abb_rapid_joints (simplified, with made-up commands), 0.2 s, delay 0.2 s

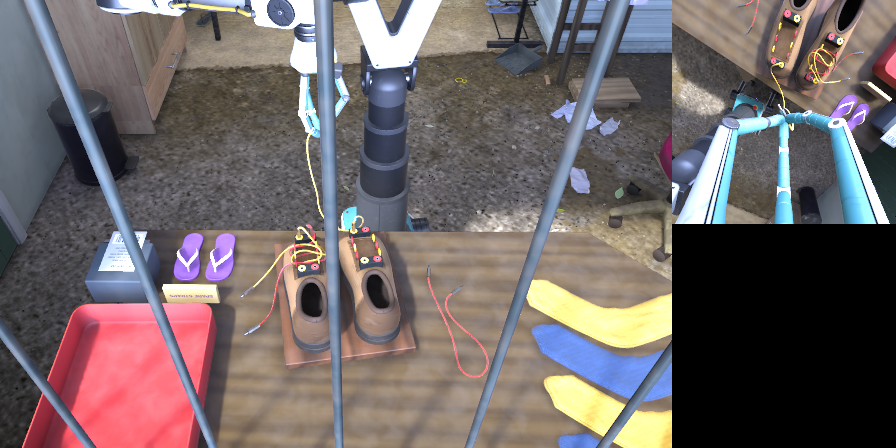R joints 121 67 -104 128 -73 91 -24, 340 -216 1108, 3 4 -100, -11 -99 -4, 1, tips 0 -5 199, 8 5 199, -6 2 199. Torso joints 398. Base. Camera 1298 -304 1835, -69 8 -72, 14 99 -2
MoveAbsJ [121.0,67.4,-104.3,128.3,-73.4,91.1,-23.6], v10, fine, tool0;
g_MoveTo 0.8;
Set_thumb [0.0,-4.9,198.6];
Set_index [7.9,5.2,198.9];
Set_middle [-5.6,2.4,198.6];
Set_torso [397.9];
Set_base [0.0,0.0,0.0];

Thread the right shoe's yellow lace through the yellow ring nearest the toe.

MoveAbsJ [110.6,62.3,-111.1,126.6,-85.0,81.9,-13.7], v300, fine, tool0;
g_MoveTo 0.0;
Set_thumb [0.0,1.0,196.4];
Set_index [-0.8,-0.2,195.5];
Set_middle [1.2,-1.0,195.5];
Set_base [-0.1,0.0,0.0];
